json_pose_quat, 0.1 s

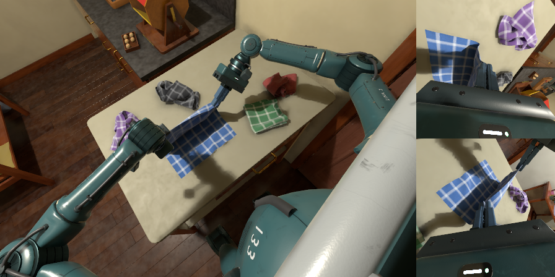R 504 -120 948, -13 78 -61, 37 61 70, 2. L 494 111 955, 45 -4 -89, 88 16 44, 2. Base. Camera 153 85 1505, 41 -17 -90, -56 -83 -9
{"right": {"position": [0.504, -0.120, 0.948], "rotation": [0.140, -0.141, -0.886, -0.419], "gripper": 0.002}, "left": {"position": [0.494, 0.111, 0.955], "rotation": [0.189, 0.633, 0.739, 0.135], "gripper": 0.002}, "base": [0.000, 0.000, 0.000]}

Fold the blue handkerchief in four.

{"right": {"position": [0.495, -0.121, 0.939], "rotation": [0.137, -0.102, -0.894, -0.414], "gripper": 0.003}, "left": {"position": [0.484, 0.111, 0.946], "rotation": [0.190, 0.623, 0.744, 0.150]}}
